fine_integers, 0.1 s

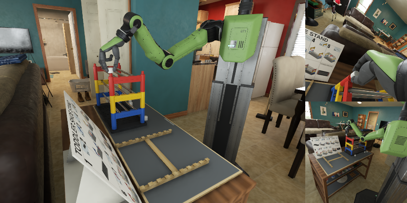R 632 -438 332, 0 0 -100, 68 -73 0, 15, tips 15 31 125, 21 60 127, 4 61 128, -10 40 66. Base. Camera 1142 100 441, -80 -49 -34, -53 85 3
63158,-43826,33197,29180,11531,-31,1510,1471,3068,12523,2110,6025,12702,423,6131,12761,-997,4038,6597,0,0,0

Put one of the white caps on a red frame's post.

63101,-43867,32360,29182,11535,-11,24,1481,4316,12225,2063,5448,12554,465,5336,12461,-997,4058,6578,3,0,2
